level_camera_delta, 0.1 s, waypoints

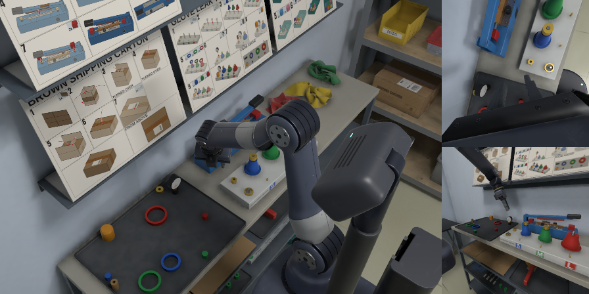R -14 1094 1009, 6 93 36, 99 0 -16, 40. Base. Camera 2114, 0 71 70, 100 0 0

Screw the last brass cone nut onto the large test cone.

R428516493507449500500 B500500500
